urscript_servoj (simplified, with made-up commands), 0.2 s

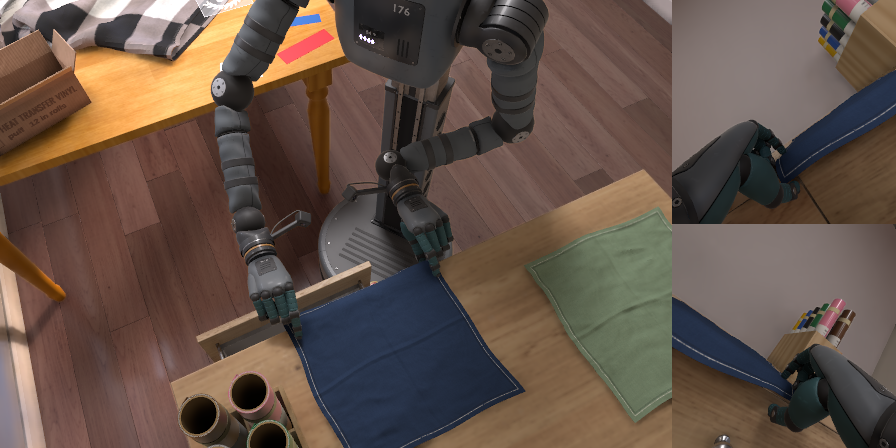R joints 44 19 -78 56 -147 -30 -161, 552 61 870, 51 64 -58, 36 46 81, 25, tips 15 19 125, 15 75 125, 6 43 74, -10 40 67, -21 39 60. L joints -16 14 -43 105 -91 -95 96, 329 218 868, 51 62 -60, -39 -46 -80, 26, tips 14 -18 125, 15 -76 125, 6 -43 75, -10 -40 66, -22 -39 60. Torso joints 769. Camera 776 295 1779, -42 -26 -87, -49 87 -2
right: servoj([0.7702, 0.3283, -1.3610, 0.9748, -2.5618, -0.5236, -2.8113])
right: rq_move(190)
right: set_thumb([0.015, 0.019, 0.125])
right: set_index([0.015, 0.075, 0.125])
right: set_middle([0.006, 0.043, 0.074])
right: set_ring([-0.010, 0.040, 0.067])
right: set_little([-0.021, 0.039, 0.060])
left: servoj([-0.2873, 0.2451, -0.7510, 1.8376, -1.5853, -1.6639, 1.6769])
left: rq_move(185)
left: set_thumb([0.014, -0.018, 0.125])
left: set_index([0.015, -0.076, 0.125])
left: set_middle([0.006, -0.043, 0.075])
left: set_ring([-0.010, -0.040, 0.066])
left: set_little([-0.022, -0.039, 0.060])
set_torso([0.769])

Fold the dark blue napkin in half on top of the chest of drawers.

right: servoj([0.7705, 0.3533, -1.3592, 1.0133, -2.5608, -0.5176, -2.8108])
right: rq_move(206)
right: set_thumb([0.015, 0.024, 0.125])
right: set_index([0.015, 0.070, 0.125])
right: set_middle([0.006, 0.044, 0.075])
left: servoj([-0.2895, 0.2311, -0.7601, 1.8456, -1.6082, -1.6798, 1.6644])
left: rq_move(201)
left: set_thumb([0.014, -0.024, 0.125])
left: set_index([0.015, -0.071, 0.125])
left: set_ring([-0.010, -0.040, 0.067])
left: set_little([-0.021, -0.039, 0.059])
